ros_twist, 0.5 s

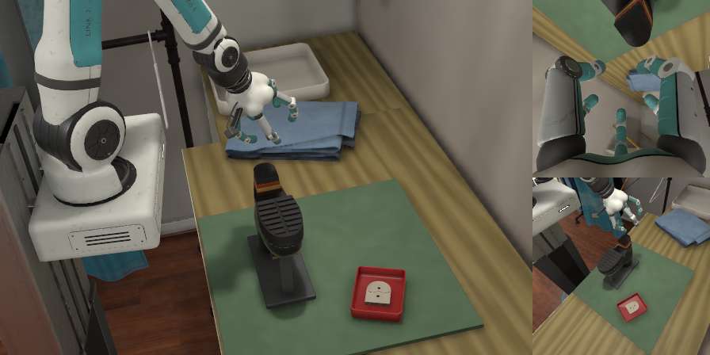R 377 309 1161, 35 33 -88, -18 94 29, 82, tips 0 -49 147, 46 -15 146, 29 39 146, -29 40 147, -46 -15 146. Base. Camera 346 -1036 1988, 1 81 -59, 99 -8 -9

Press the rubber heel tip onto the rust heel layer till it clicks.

finished: true
